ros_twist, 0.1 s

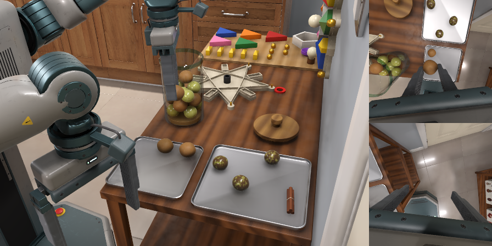R 605 -221 166, 0 0 -100, -27 -96 0, 128. L 533 173 197, 5 0 -100, 37 -93 2, 42. Base. Camera 925 -511 636, -39 73 -56, 90 44 -5

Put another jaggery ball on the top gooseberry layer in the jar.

right_twist: {linear: {x: 0.000, y: 0.000, z: 0.000}, angular: {x: 0.00, y: 0.00, z: 0.00}}
right_gripper: {position: 0.128}
left_twist: {linear: {x: -0.054, y: 0.190, z: 0.104}, angular: {x: 0.02, y: -0.03, z: -0.29}}
left_gripper: {position: 0.040}
cmd_vel: {linear: {x: 0.000, y: 0.000}, angular: {z: 0.00}}
